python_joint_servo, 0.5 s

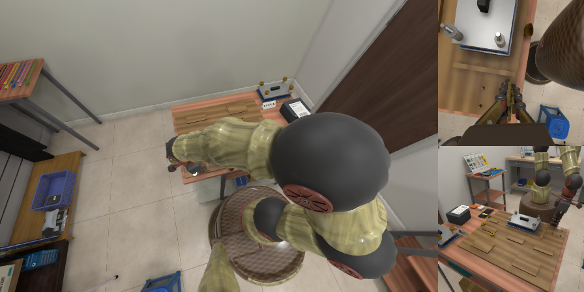R joints -44 -22 54 108 -12 46 129, 306 209 34, 4 -17 -98, -97 -25 0, 0. Torso joints 110. Camera 36 180 763, 46 -10 -88, -21 -98 0
arm.servo_j([-0.772, -0.392, 0.941, 1.889, -0.217, 0.803, 2.249])
arm.gripper.move(0.000)
torso.move(0.110)

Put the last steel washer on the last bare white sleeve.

arm.servo_j([-0.805, -0.368, 0.946, 1.867, -0.213, 0.800, 2.280])
